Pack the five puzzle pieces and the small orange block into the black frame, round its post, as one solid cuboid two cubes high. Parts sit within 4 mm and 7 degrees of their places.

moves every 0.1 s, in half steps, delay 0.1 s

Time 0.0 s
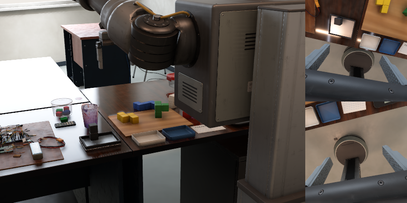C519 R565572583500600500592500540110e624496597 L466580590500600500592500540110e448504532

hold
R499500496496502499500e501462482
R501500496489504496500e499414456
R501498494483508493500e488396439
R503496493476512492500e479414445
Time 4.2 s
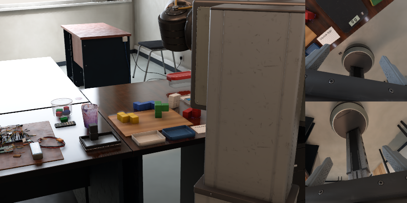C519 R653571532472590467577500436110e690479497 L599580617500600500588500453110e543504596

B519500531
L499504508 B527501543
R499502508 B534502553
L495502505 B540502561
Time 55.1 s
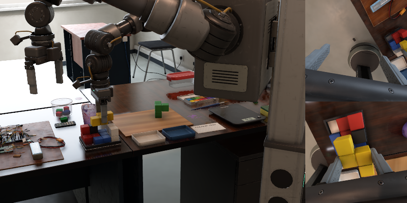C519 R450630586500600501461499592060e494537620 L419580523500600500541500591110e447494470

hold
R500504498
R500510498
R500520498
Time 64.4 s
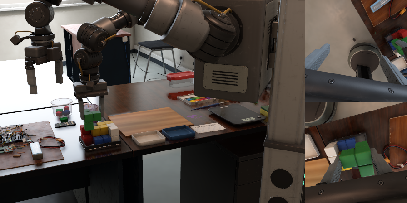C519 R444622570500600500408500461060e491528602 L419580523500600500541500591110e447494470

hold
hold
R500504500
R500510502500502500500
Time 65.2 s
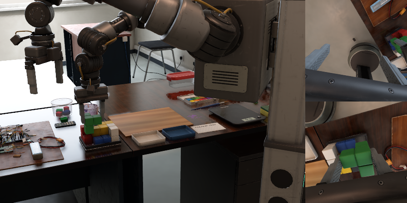C519 R444628570500600500408500462060e491532601 L419580523500600500541500591110e447494470

R500536500
R500536500
R502534500
R500532500
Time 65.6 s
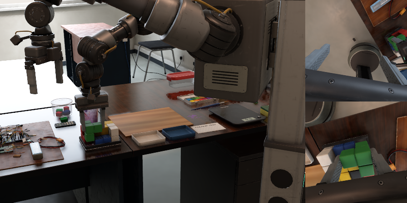C519 R444635570500600500408500462060e491538600 L419580523500600500541500591110e447494470

R500528500
R500522500
R500510500
hold
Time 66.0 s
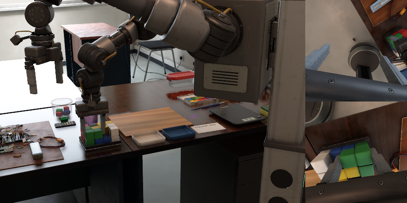C519 R444640570500600500408500462060e491542599 L419580523500600500541500591110e447494470

R502500500
hold
hold
R500500500500500500514
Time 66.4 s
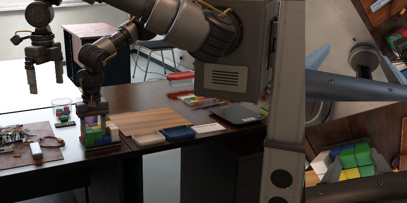C519 R444640570500600500408500462060e491542599 L419580523500600500541500591110e447494470

R500500500500500500509
hold
hold
hold
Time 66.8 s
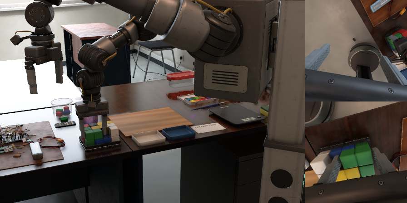C519 R444640570500600500408500462069e491542599 L419580523500600500541500591110e447494470

hold
R500492500
R500478500
R500460502
R503442506
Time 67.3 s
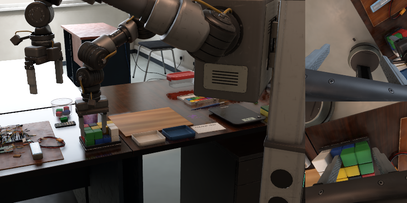C519 R444636570500600500408500461069e491539600 L419580523500600500541500591110e447494470

R513434520
R529436544500498500500
R543450568500496498496
R551468581500494498500
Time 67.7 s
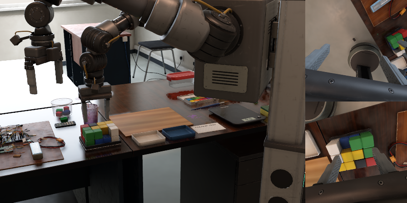C519 R449623578499600501408500460069e493528613 L419580523500600500541500591110e447494470

R556486586500494498492
R556496586500494500500
R551500581500494500495
R545500570500494500500
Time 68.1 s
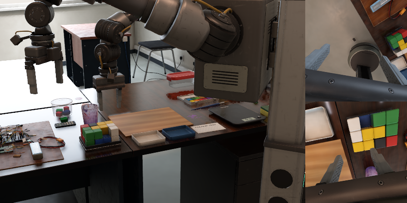C519 R460622596499600500410499456056e500525634 L419580523500600500541500591110e447494470

R535500553500494498496
R524500539
R516500522
R507500509
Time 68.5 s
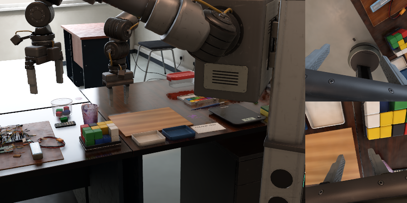C519 R466622605500600500411500454052e505524642 L419580523500600500541500591110e447494470

hold
hold
hold
B500500506
B500500517
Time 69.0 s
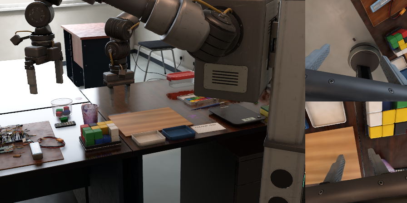C519 R465622604500600500411500454052e504524642 L419580522500600500540500592110e447494469

B500500530
L499500494 B500500541
R497498494 B500500551
L501500496 B500500560
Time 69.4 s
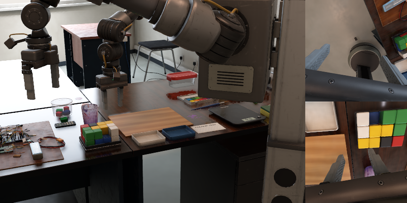C519 R457622590500600500418500443052e491524633 L421580504500600500529500596110e455494454

L502500498 B500500566
L502500498 B500500572
R502500498 B500500574
B500500576
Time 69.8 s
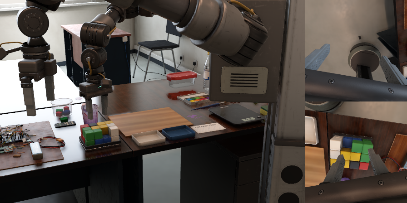C519 R446622564500600500432500427052e470524612 L430580471500600500508500600110e473494430

B500500576
B500500573
B500500568
B500500561
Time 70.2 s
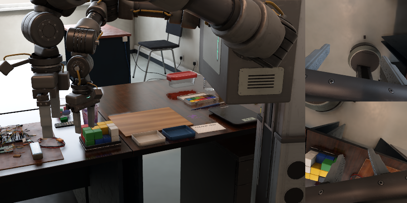C519 R442622534500600500449500414052e454524587 L446580440500600500486500599110e498494410

B500500552
B500500543
R499500504 L499498504 B500500531
B500500520
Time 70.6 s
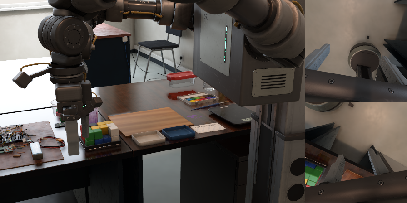C519 R442622515500600500462500407052e447524570 L460580423500600500472500596110e514494401

B500500508
R501500504 L497500505
hold
hold
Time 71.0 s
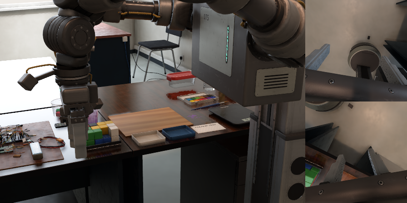C519 R442622515500600500463500407052e447524568 L460580423500600500471500596110e516494400

hold
hold
R499500516500498500500
R495500535
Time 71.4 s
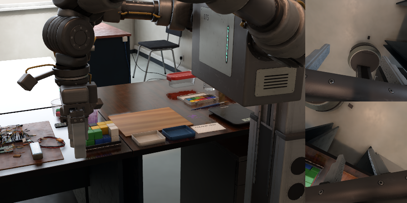C519 R442622516500600500463500407052e447524570 L460580422500600500471500596110e515494400

R491500560500496500500
R488500579500494500500
R485502598500492500500
R485502608500494500500
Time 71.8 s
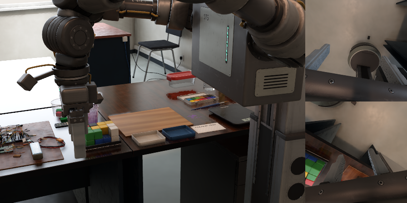C519 R440622531500600500467500406052e445524584 L460580423500600500471500596110e515494400

R484502616500494500500e508490602
R484502616500494500500
R482500618500494500500
R484502616500492500500
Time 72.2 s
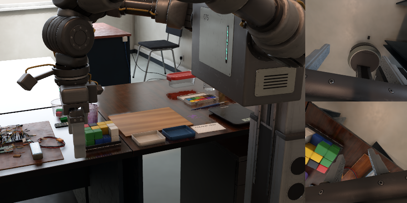C519 R436622555500600500471500404052e448522606 L460580423500600500471500596110e515494400

R484502614500492500500
R484502616502494500500
R484502616502494500500
R484502616500494500500e545514592
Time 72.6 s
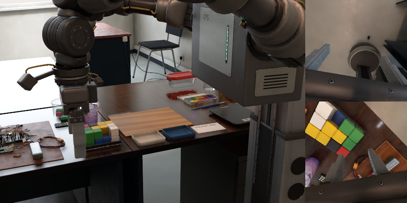C519 R433623579500600500476500403052e455523626 L460580423500600500471500596110e515494400

R484500616500494500500
R484500616502494500500
R482502614502494500500
R484502614500494500500e548514563
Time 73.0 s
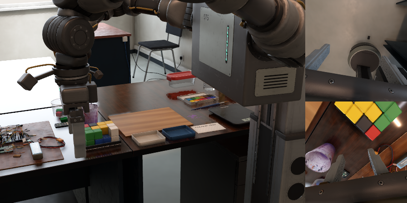C519 R429623603500600500481500402052e465525643 L460580423500600500471500596110e515494400

R484502614500494500500e548518559
R484502614500492500500e542514548
R484502616502492502500e539506540
R484502618502494502500
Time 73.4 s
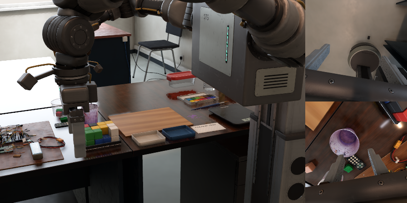C519 R426624627500600500486500401052e474528653 L460580423500600500471500596110e515494400

R484500614502494500500
R484502614500494500500
R484506614500494500500
R484512614502494502500
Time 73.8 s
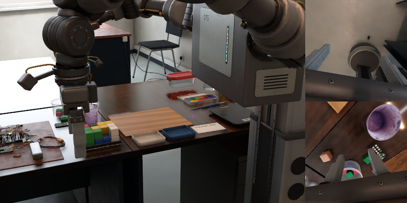C519 R422624650500600499490499401052e478530657 L460580423500600500471500596110e516495400

R484520614502492502500e491530491
R484530606502492502500e479540481
R487544585502494500500e469548470 Le500500498
R489556560502494500500
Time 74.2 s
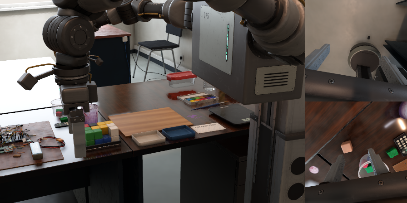C519 R419630672500600500495500400052e473537653 L460580423500600500471500596110e515494400

R493552532
R495536509500498502500
R500522500
R502508500
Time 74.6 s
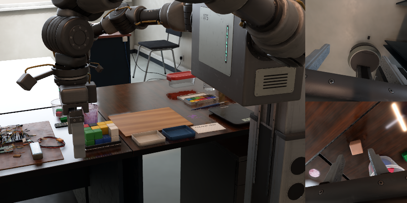C519 R418639676500600500497500400052e470544649 L460580423500600500471500596110e515494400

hold
hold
hold
hold
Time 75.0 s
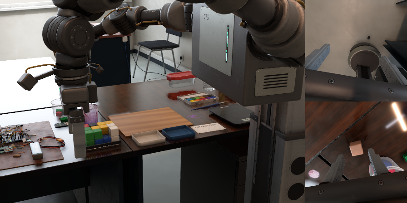C519 R418639676500600500497500400052e470544649 L460580423500600500471500596110e515494400

R500498498
hold
hold
hold
R500514498500498500500
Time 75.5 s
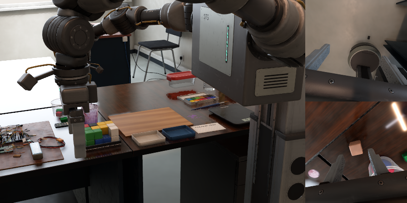C519 R418639676500600500497500400052e470544649 L460580423500600500471500596110e515494400

R500528498500496500500
R500534498
R500530500
R500522500
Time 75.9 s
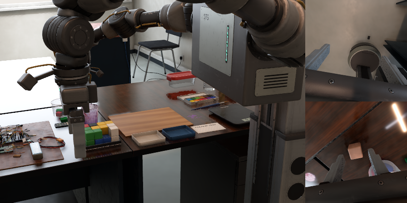C519 R418645675500600500499500400052e469548647 L460580423500600500471500596110e515494400

R500512500
R500506500
hold
hold
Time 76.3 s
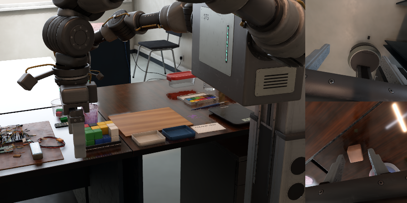C519 R418647675500600500499500400052e469550646 L460580423500600500471500596110e515494400

R500498502500500500460
R502498502500500500460
R502500500500500500460
R500500500500500500461
hold
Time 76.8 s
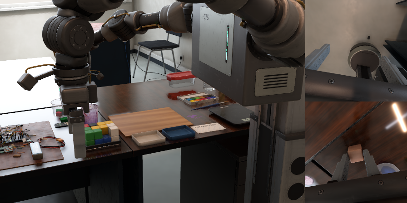C519 R418646675500600500499500400029e469550646 L460580423500600500471500596110e515494400

hold
hold
hold
R502484498
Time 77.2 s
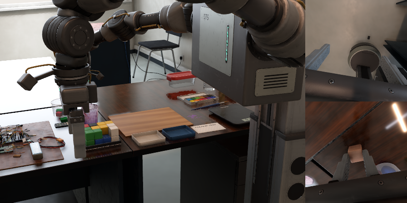C519 R418646675500600500499500400029e468550646 L460580423500600500471500596110e515494400

R502466498500498500500
R505444493500488500500
R512428484500476498500
R525420466500464498500
